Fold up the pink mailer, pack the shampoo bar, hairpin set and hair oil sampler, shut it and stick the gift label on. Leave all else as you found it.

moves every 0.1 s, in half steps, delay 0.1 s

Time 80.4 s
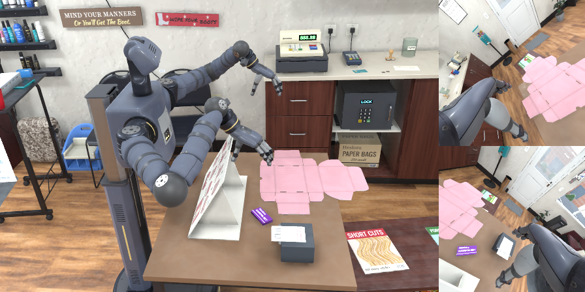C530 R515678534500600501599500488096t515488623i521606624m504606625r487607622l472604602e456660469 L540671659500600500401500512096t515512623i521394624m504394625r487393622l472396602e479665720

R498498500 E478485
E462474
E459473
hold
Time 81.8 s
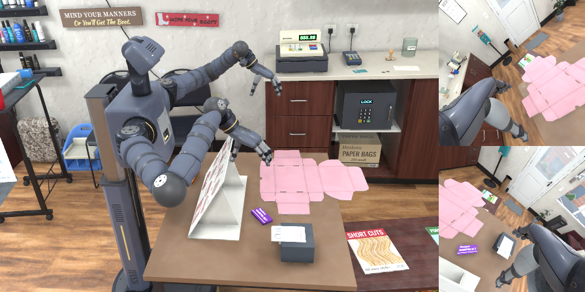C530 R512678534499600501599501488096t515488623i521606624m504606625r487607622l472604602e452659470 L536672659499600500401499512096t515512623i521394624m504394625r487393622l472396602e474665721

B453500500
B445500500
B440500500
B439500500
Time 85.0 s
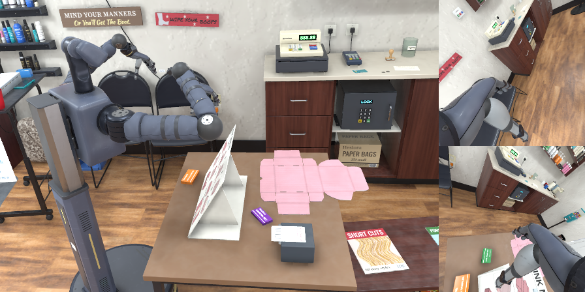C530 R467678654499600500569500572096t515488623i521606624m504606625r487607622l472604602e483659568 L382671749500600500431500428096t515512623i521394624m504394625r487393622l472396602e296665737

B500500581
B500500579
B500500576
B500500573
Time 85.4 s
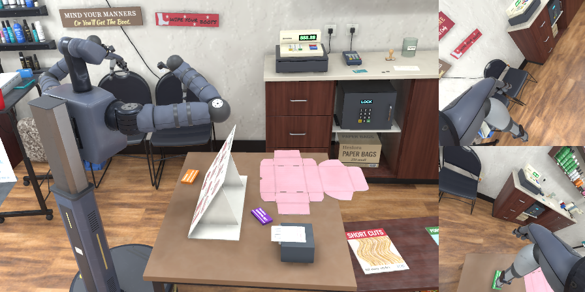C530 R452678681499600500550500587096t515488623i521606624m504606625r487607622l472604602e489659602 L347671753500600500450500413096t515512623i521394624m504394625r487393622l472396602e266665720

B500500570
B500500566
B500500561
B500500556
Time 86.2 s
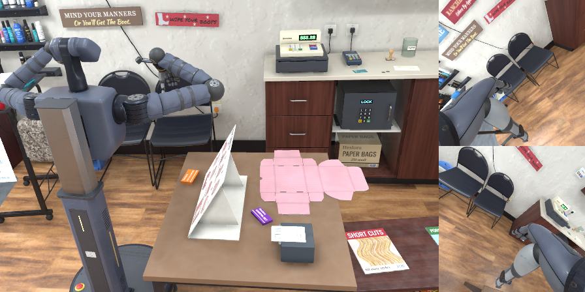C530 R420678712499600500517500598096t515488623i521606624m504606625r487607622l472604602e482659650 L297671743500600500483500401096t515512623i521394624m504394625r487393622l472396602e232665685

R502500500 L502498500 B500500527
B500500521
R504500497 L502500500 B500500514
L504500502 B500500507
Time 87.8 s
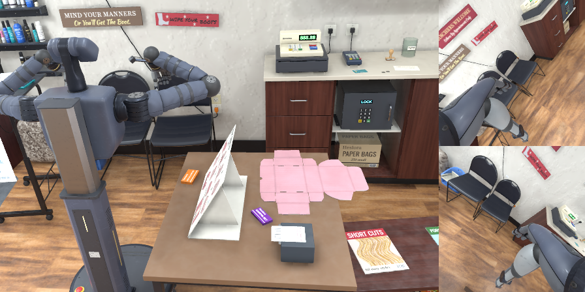C530 R413678716499600500510500599096t515488623i521606624m504606625r487607622l472604602e479660659 L302677734507599508446511416096t515512623i521394624m504394625r487393622l472396602e225670674

L537518486506536495500
L537516486506534495500
L531514489506530495500
L523510492506524497500
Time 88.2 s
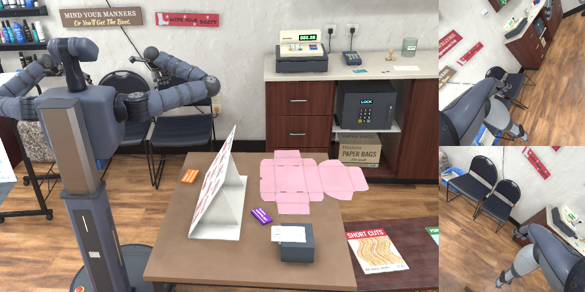C530 R413678716499600500510500599096t515488623i521606624m504606625r487607622l472604602e479660659 L310681732512599510427516434096t515512623i521394624m504394625r487393622l472396602e226673674

L514504495
hold
L500500500
hold
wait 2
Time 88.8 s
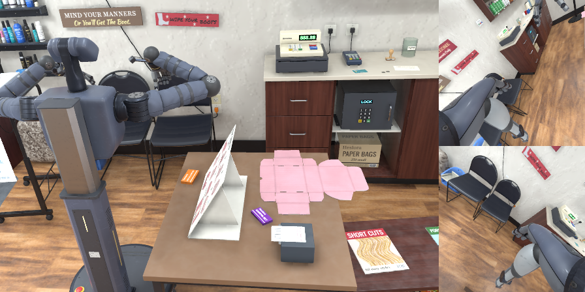C530 R413678716499600500510500599096t515488623i521606624m504606625r487607622l472604602e479660659 L312681731513598511424517437096t515512623i521394624m504394625r487393622l472396602e226674674

hold
R496502498498500502500 L500500500500502500500
R489506495495502509500
R483512494491502515500
R475516491488502519500
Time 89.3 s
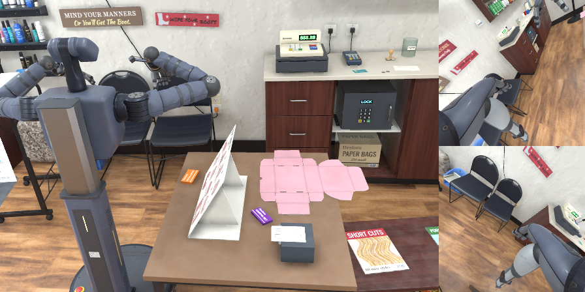C530 R411679715493600496511505599096t515488623i521606624m504606625r487607622l472604602e479660659 L312681731513598511423517438096t515512623i521394624m504394625r487393622l472396602e226674674

R469518487484504524500e502504500
R460518484481508530500e502502498 Le500496500
R456518480476510537500e502508498
R449516477470512541500e500512500
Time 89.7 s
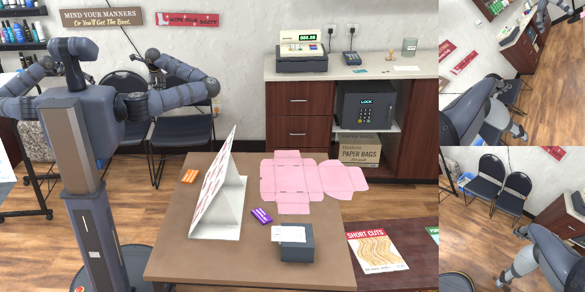C530 R401683711471594483513522597096t515488623i521606624m504606625r487607622l472604602e479662659 L312682731513598511423517438096t515512623i521394624m504394625r487393622l472396602e226673674

R445512473467516546500e500510498
R441506470461520548500e504514496
R439498470453524553500e500516498
R437488472445526556500e498518500
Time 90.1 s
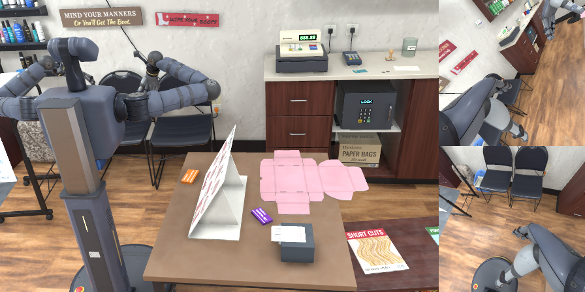C530 R387683704436568465512555583096t515488623i521606624m504606625r487607622l472604602e479665659 L312681731513598511423517438096t515512623i521394624m504394625r487393622l472396602e226673674

R439478478439530556500e500516498
R444468486432536557500e503518494
R451458493423538556500e503522494
R460450506417540557500e501522494
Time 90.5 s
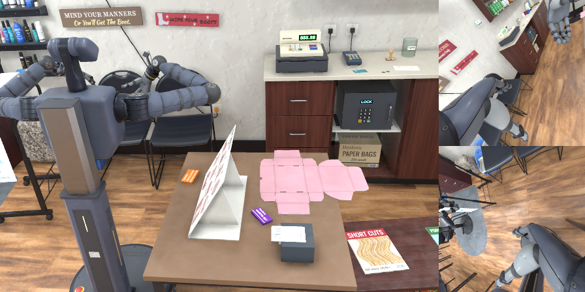C530 R373674701407513464497591542096t515488623i521606624m504606625r487607622l472604602e479669658 L312682731513598511423517438096t515512623i521394624m504394625r487393622l472396602e226673674

R470448521409542556500e503522492
R482448538401542554500e501520494
R494448555395542555500e499524494
R503448570395542557500e499520494
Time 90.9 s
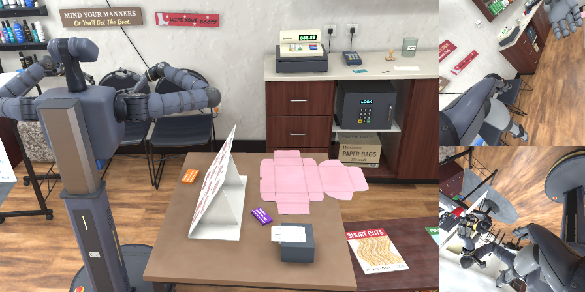C530 R369660711408461508460589477096t515488623i521606624m504606625r487607622l472604602e479673657 L312681731513598511423517438096t515512623i521394624m504394625r487393622l472396602e226673674

R513448583397542559500e500514496
R526458594395544559500e498512498
R537476601394544559500e500508498
R544502600393542557500e500508498
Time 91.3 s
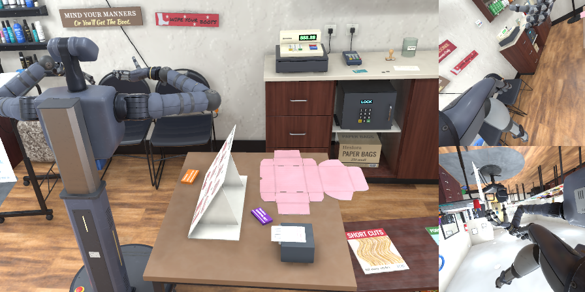C530 R375652733442458570418526448096t515488623i521606624m504606625r487607622l472604602e478676657 L312682731513598511423517438096t515512623i521394624m504394625r487393622l472396602e226673674

R550530593391540557500e500506498
R553556581389540556500
R551580565389538554500
R549594545393538551500
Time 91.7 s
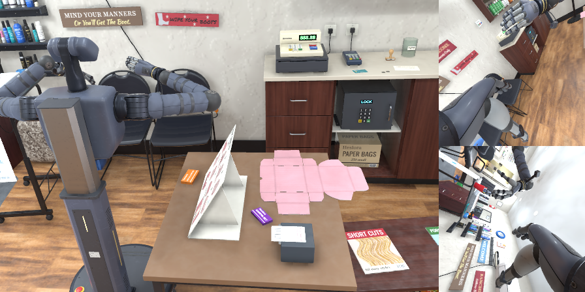C530 R388666753475516595412456484096t515488623i521606624m504606625r487607622l472604602e478676656 L312681731513598511423517438096t515512623i521394624m504394625r487393622l472396602e226673674

R545594526402536544500
R547570505417534535500e505498491
R551532487434530523500e511490485
R551506473447526511500e514482480
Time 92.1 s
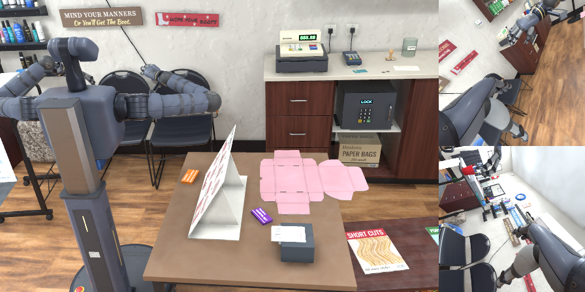C530 R399683754486567573430441541096t515488623i521606624m504606625r487607622l472604602e480676654 L312682731513599511423517438096t515512623i521394624m504394625r487393622l472396602e226673674

R544496463456520506500e512480481
R538494456460514504500e512482479
R529496451460510504500e512480481
R523496447462506504500e510482483
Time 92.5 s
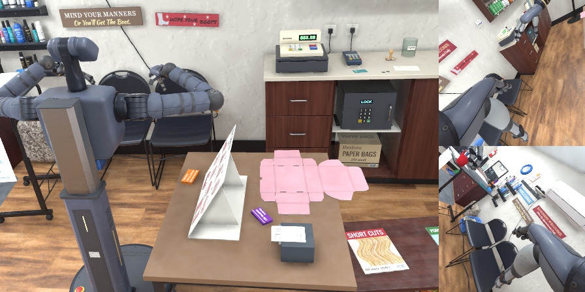C530 R407683743489587549439456565096t515488623i521606624m504606625r487607622l472604602e482672650 L312682731513598511423517438096t515512623i521394624m504394625r487393622l472396602e226673674

R519496446466502501500e508486483
R514494444470500501500e506486483
R511496447474500501500e505488487
R507496453478498498500
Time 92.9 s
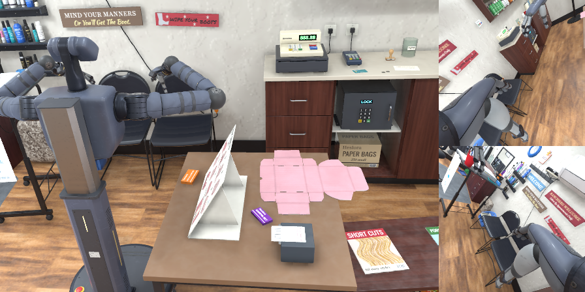C530 R411682730489595528440471575096t515488623i521606624m504606625r487607622l472604602e484669646 L312682731513598511423517438096t515512623i521394624m504394625r487393622l472396602e226673674

R506494459480498498500
R505494467484498500500
R503498472488498499500
R502498480492498501500 L500500498
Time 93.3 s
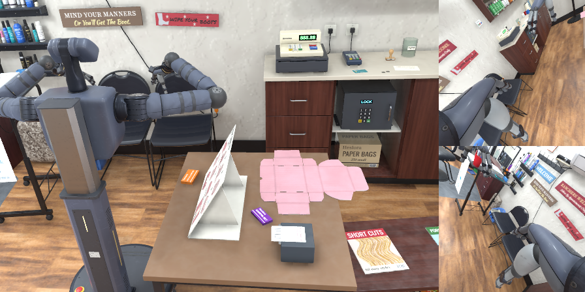C530 R412682722489598516438481576096t515488623i521606624m504606625r487607622l472604602e485667644 L312681731513598511423517438096t515512623i521394624m504394625r487393622l472396602e226674674

R501498490496498500500
hold
hold
hold
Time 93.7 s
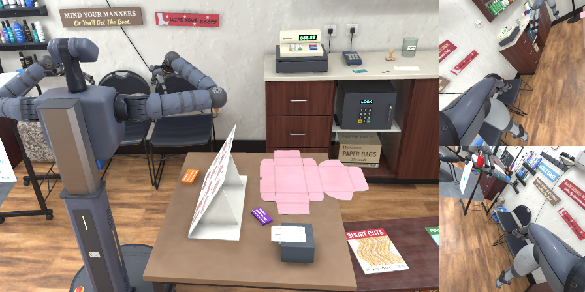C530 R412682721489598514438482576096t515488623i521606624m504606625r487607622l472604602e485667643 L312681731513598511423517438096t515512623i521394624m504394625r487393622l472396602e226674674

hold
B503500500
B511500500
B522500500
B532500499
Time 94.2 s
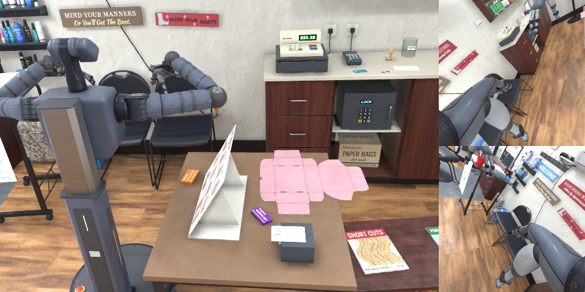C530 R412681723489598514438482576096t515488623i521606624m504606625r487607622l472604602e486667648 L312681733513598512423518438096t515512623i521394624m504394625r487393622l472396602e226674679

B541500498
B549500498
B556500498
B561500498
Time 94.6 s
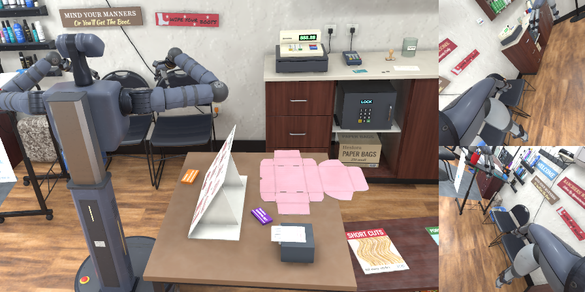C530 R415681743489598514438482576096t515488623i521606624m504606625r487607622l472604602e488667668 L315681753513598511423517438096t515512623i521394624m504394625r487393622l472396602e229674700

B565500497
B566500497
B565500497
B563500498
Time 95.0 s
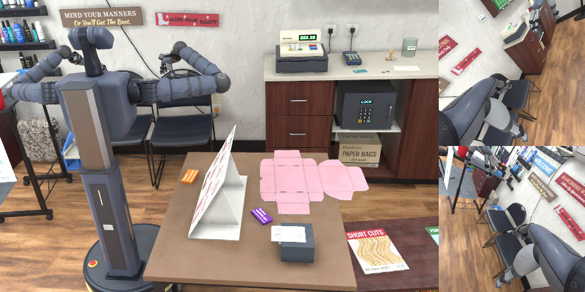C530 R419682771489598514439483577096t515488623i521606624m504606625r487607622l472604602e492667696 L319682783513599511423517439096t515512623i521394624m504394625r487393622l472396602e233674730

B559500498
B553500498
B546500498
B537500498
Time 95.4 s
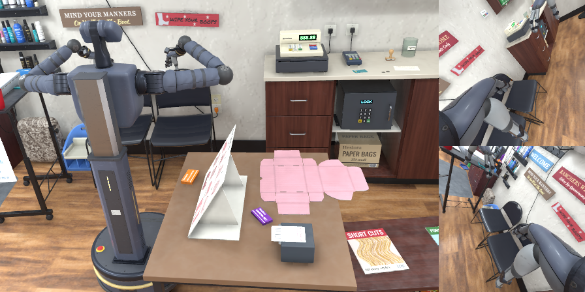C530 R422682796489598514439483577096t515488623i521606624m504606625r487607622l472604602e495667719 L323682808513599511422517439096t515512623i521394624m504394625r487393622l472396602e236674754

B527500499
B517500499
B508500499
B503500497
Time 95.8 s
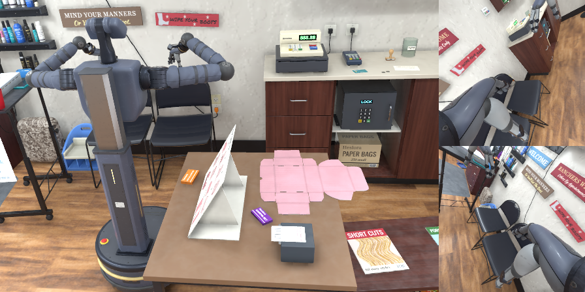C530 R424682806489598514439483578096t515488623i521606624m504606625r487607622l472604602e496667727 L325682819513599510422517440096t515512623i521394624m504394625r487393622l472396602e237674763

B505500492
B511500484
B517499476
B522499469
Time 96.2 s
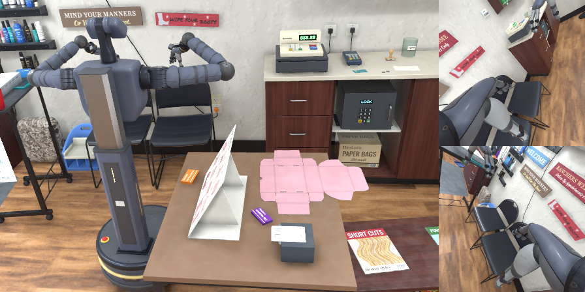C530 R428681806490598515442482580096t515488623i521606624m504606625r487607622l472604602e498667725 L329681822514598511420518443096t515512623i521394624m504394625r487393622l472396602e241674773

R505502503 L505502503 B526499465
B529499460
B533498452
L502500501 B537498446
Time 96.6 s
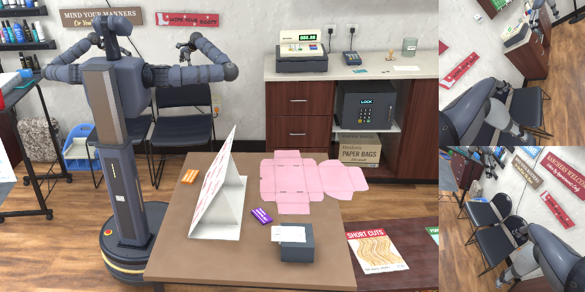C530 R443681809492598516452482586096t515488623i521606624m504606625r487607622l472604602e503667719 L347681837515598509414517452096t515512623i521394624m504394625r487393622l472396602e255674800

B541498443
B545497439
R502500499 B548497433
B550497430
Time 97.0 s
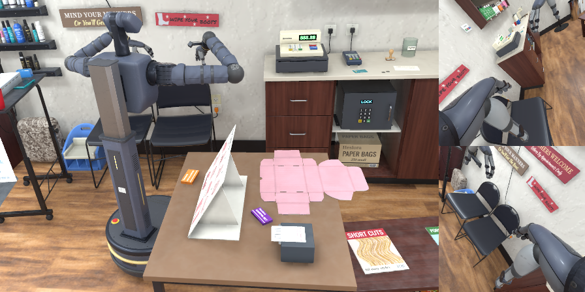C530 R468681810495598517469483593096t515488623i521606624m504606625r487607622l472604602e510667710 L378682855517598506406517469096t515512623i521394624m504394625r487393622l472396602e282674837

B552496427
R502500499500502500500 B554496422
B556495422
B557495421
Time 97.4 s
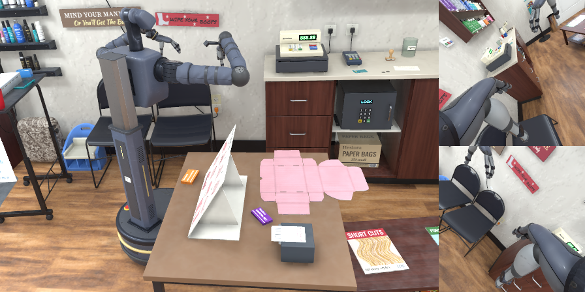C530 R497681804499598517492483598096t515488623i521606624m504606625r487607622l472604602e515667697 L421682869517598502402517492096t515512623i521394624m504394625r487393622l472396602e324674875

B558495420
B558495420
B558495419
B558495419
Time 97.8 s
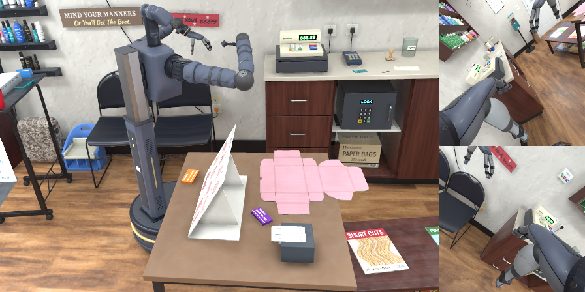C530 R528681791503598517517483597096t515488623i521606624m504606625r487607622l472604602e518667682 L470682873517598497403517517096t515512623i521394624m504394625r487393622l472396602e378674902

B557495420
B556495422
B554495425
L499498497 B552495428
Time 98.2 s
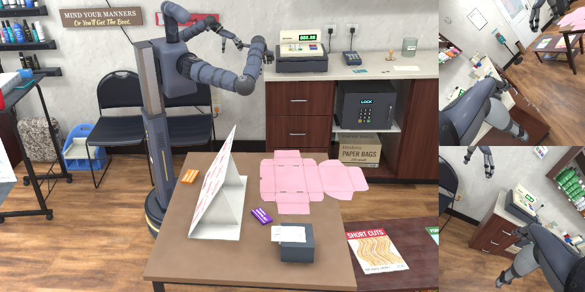C530 R553681770507598516541483590096t515488623i521606624m504606625r487607622l472604602e516667668 L518682864516599493410517541096t515512623i521394624m504394625r487393622l472396602e435674916

B550496431
B548496435
B545496439
B541497444
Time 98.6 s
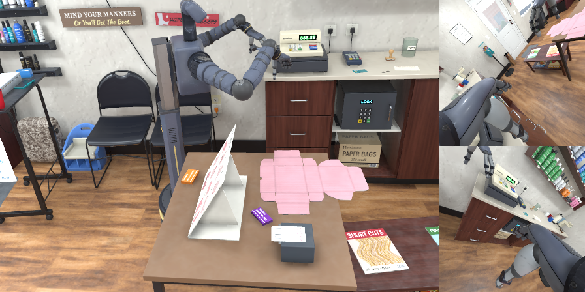C530 R570681747511598514560483578096t515488623i521606624m504606625r487607622l472604602e512667656 L557682846514599490421517559096t515512623i521394624m504394625r487393622l472396602e486674915

B537497451
B534498456
L496498502 B530498463
B526498469
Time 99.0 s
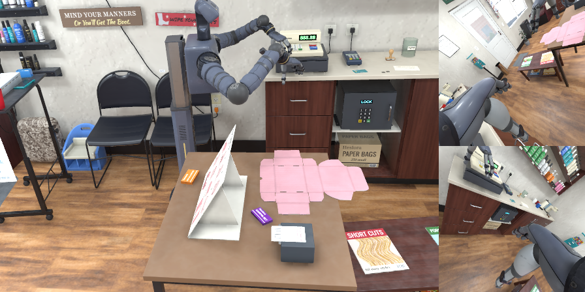C530 R579681727513598512572482567096t515488623i521606624m504606625r487607622l472604602e507667648 L582681827512599488432517572096t515512623i521394624m504394625r487393622l472396602e522674908

R498500502 B522499475
R498500502500498500500 B517499482
B512499487
L496498504 B507499491
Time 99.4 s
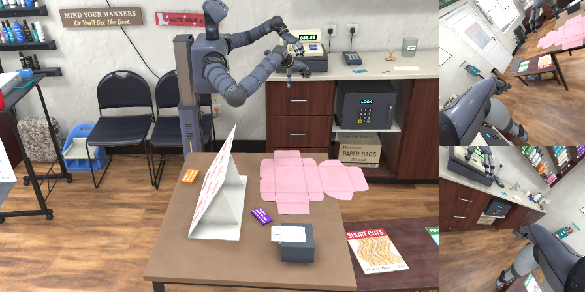C530 R584682717514598511577483562096t515488623i521606624m504606625r487607622l472604602e506667644 L595682817511599487438517577096t515512623i521394624m504394625r487393622l472396602e539674903

B503499496
B504499498
R498498502 B511499498
L502502498 B520499500
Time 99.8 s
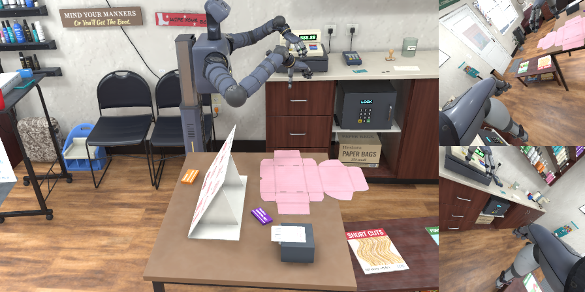C530 R585681716514598511577482561096t515488623i521606624m504606625r487607622l472604602e507667643 L597681816511598486440518578096t515512623i521394624m504394625r487393622l472396602e543674902

B528499505
B536500509
B544500511
B550501511
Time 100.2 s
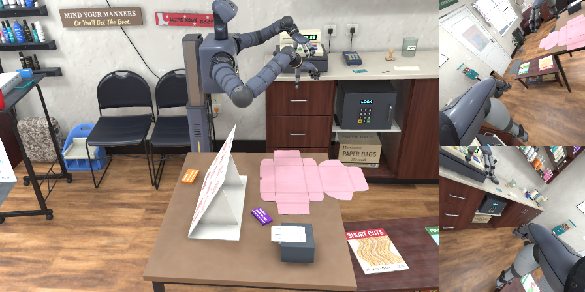C530 R598681712514598511578482560096t515488623i521606624m504606625r487607622l472604602e521667641 L611681811511598486441517579096t515512623i521394624m504394625r487393622l472396602e560674899

B555501511
B560502509
B564502508
B567502506
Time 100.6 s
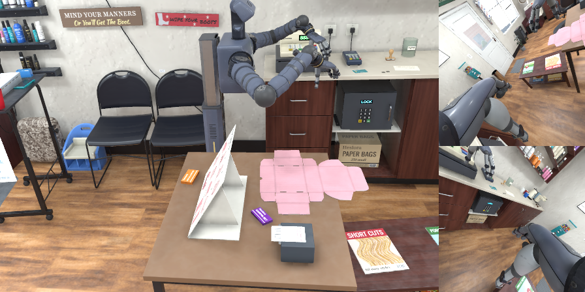C530 R623681710514598511578482561096t515488623i521606624m504606625r487607622l472604602e549667638 L636681810511598487440517578096t515512623i521394624m504394625r487393622l472396602e584674897

B569502504
B569502504
B569502502
B567502500
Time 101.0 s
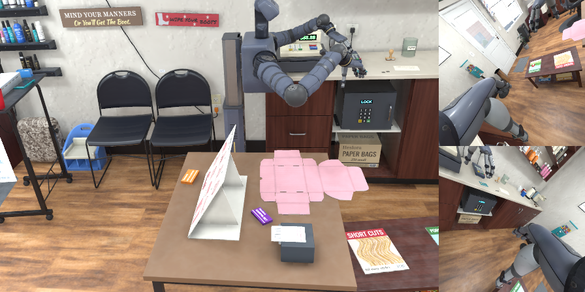C530 R655682708514598511577483561096t515488623i521606624m504606625r487607622l472604602e581667635 L666682807511599487439517577096t515512623i521394624m504394625r487393622l472396602e613674894

B564502499
B560502499
B556501498
B550501497
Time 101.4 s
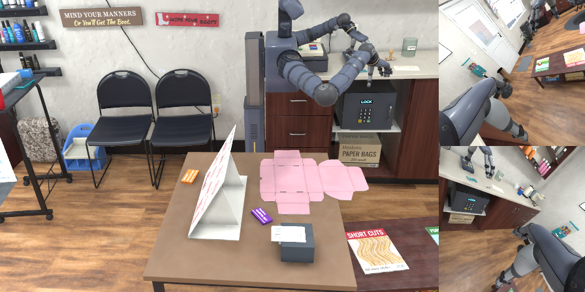C530 R683682706513598511576483562096t515488623i521606624m504606625r487607622l472604602e608667632 L694682805511599487438517577096t515512623i521394624m504394625r487393622l472396602e639674891

B544501497
B537501498
B529501498
B520501498
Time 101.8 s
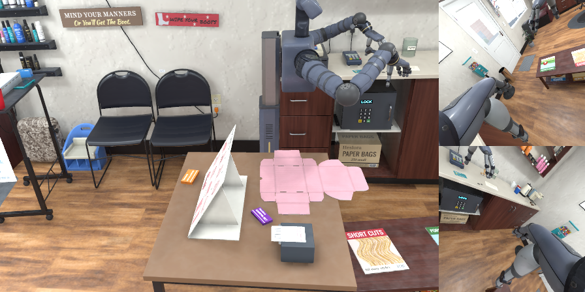C530 R702682703513599511577483562096t515488623i521606624m504606625r487607622l472604602e625667630 L712682803511599487438517577096t515512623i521394624m504394625r487393622l472396602e656674889

B512501498
B504501498
B500501496
B499501492
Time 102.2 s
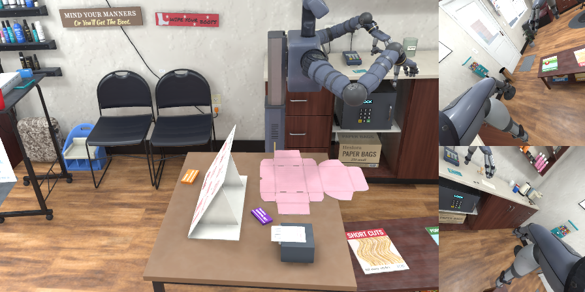C530 R705682702514598511577483561096t515488623i521606624m504606625r487607622l472604602e626667629 L717682801511599487439517578096t515512623i521394624m504394625r487393622l472396602e661674888

B500501485
B500501477
L502500498 B500501470
R497500496 B500501464
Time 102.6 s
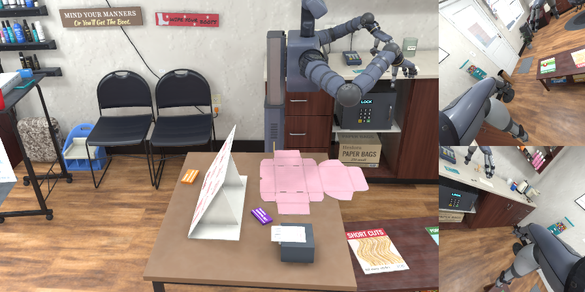C530 R701682696514598510581483557096t515488623i521606624m504606625r487607622l472604602e617667627 L718682794510598486444517581096t515512623i521394624m504394625r487393622l472396602e669674883

L498498498 B500501458
B500501451
L500500498 B500501446
B500501441
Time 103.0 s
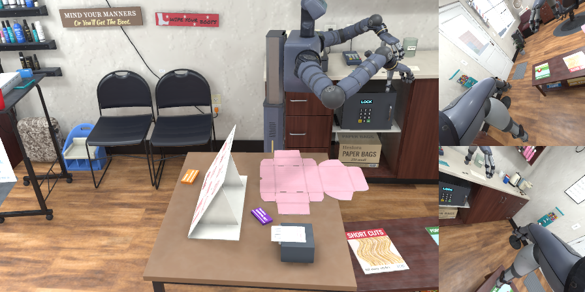C530 R690681681516598508588483545096t515488623i521606624m504606625r487607622l472604602e595667625 L721681776508598485455517588096t515512623i521394624m504394625r487393622l472396602e685674870

R499500498 L499500498 B501501437
R497500499500502500500 B501501433
B500501429
B500501425
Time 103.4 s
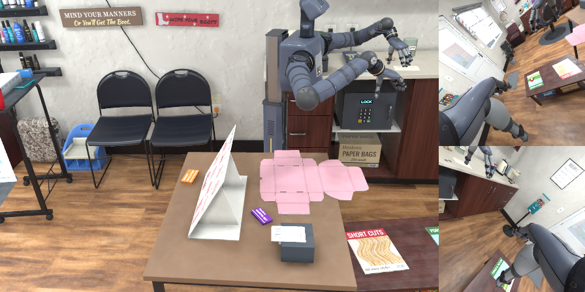C530 R671682663517598505595483526096t515488623i521606624m504606625r487607622l472604602e566667627 L720682750505598483474517595096t515512623i521394624m504394625r487393622l472396602e704674849

R497498499 B501501423
B501501421
B501501418
B501501417
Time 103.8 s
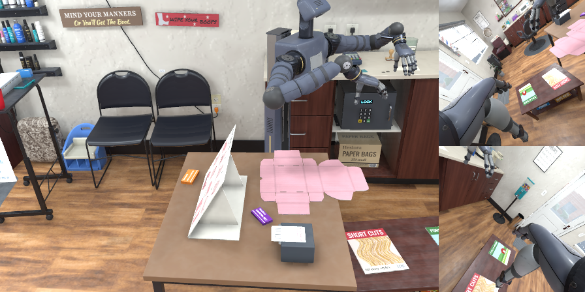C530 R643682647517598500598483502096t515488623i521606624m504606625r487607622l472604602e533667638 L712682720501599483497517598096t515512623i521394624m504394625r487393622l472396602e721674819

B501501417
B501501417
B501502417
L500500500 B501502418
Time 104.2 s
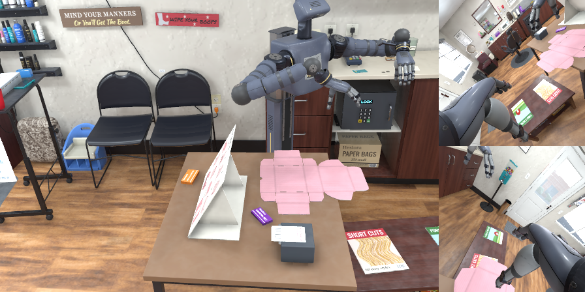C530 R611681638517598496596483477096t515488623i521606624m504606625r487607622l472604602e502667657 L696681691496599483522517596096t515512623i521394624m504394625r487393622l472396602e730674784

B501502420
B501502422
B501502424
B501502428
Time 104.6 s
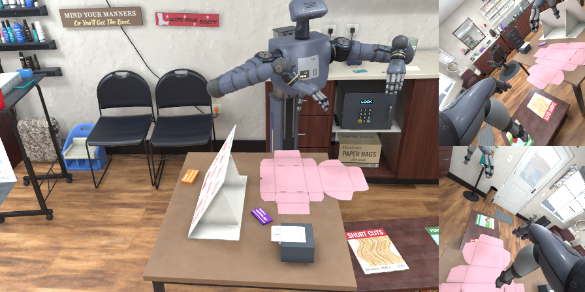C530 R579682637515598492587483455096t515488623i521606624m504606625r487607622l472604602e478667682 L674682667492599485545517588096t515512623i521394624m504394625r487393622l472396602e730674750

B501502432
B502502436
R502500500 B502502440
B502502444
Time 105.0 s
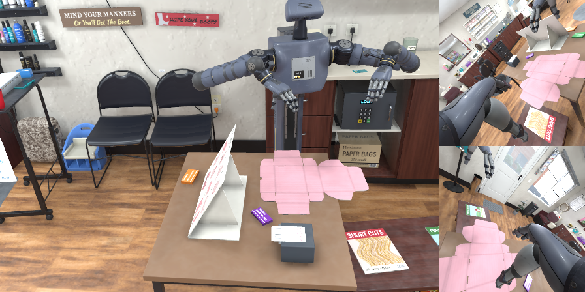C530 R552681642513598489576482438096t515488623i521606624m504606625r487607622l472604602e463667706 L652681652489599486562517576096t515512623i521394624m504394625r487393622l472396602e724674723

B502502449
B502502455
L502500502 B501502460
B501502467
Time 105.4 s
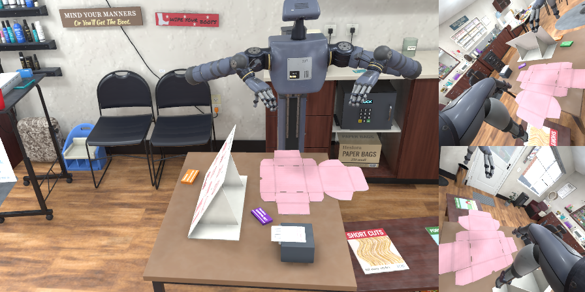C530 R534682649512598487566483427096t515488623i521606624m504606625r487607622l472604602e456667725 L634682644487599488573517566096t515512623i521394624m504394625r487393622l472396602e716674704

R502498500 B501502474
B501503480
L502500500 B501503486
R502500500500498500500 L502500500 B501503494
